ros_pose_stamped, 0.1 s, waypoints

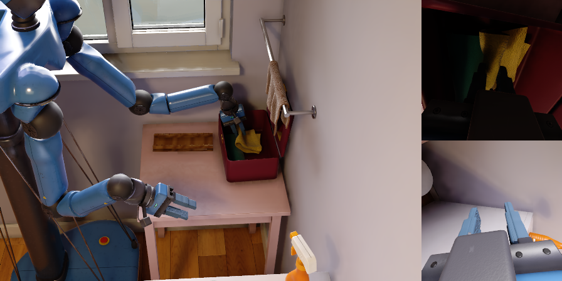R 478 -315 251, 87 1 -50, 50 0 87, 42. L 693 252 70, 32 1 -95, 95 5 32, 21. Base. Camera 495 -1392 1468, 4 75 -66, 100 -5 0
right_pose: {position: {x: 0.4776, y: -0.3149, z: 0.2507}, orientation: {x: 0.610, y: 0.614, z: 0.357, w: 0.351}}
right_gripper: {position: 0.0425}
left_pose: {position: {x: 0.6933, y: 0.2521, z: 0.0705}, orientation: {x: 0.681, y: 0.715, z: 0.116, w: 0.112}}
left_gripper: {position: 0.0206}
base: {forward: 0.0000, left: 0.0000, turn_left: 0.000}

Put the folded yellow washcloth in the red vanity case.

right_pose: {position: {x: 0.4767, y: -0.3144, z: 0.2508}, orientation: {x: 0.612, y: 0.618, z: 0.351, w: 0.347}}
left_pose: {position: {x: 0.6928, y: 0.2521, z: 0.0703}, orientation: {x: 0.681, y: 0.715, z: 0.116, w: 0.112}}
left_gripper: {position: 0.0257}
base: {forward: -0.0005, left: 0.0000, turn_left: 0.000}
